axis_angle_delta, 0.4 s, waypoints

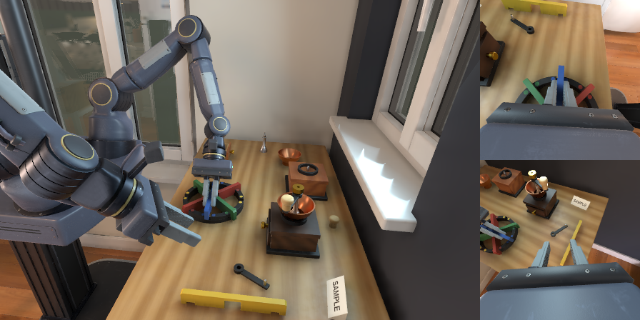R 463 -315 187, 62 34 -71, 48 -88 0, 40. L 440 -48 49, 2 -68 -73, -100 -2 0, 11. Base. Camera 584 -686 529, -8 88 -47, 99 11 3

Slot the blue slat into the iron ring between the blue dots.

right position: 0.0 0.0 0.0
left position: 0.1 0.0 -2.1; rotation: 0.47 -0.62 0.63 0.2; gripper: 0.0
base: 0.0 0.0 0.0
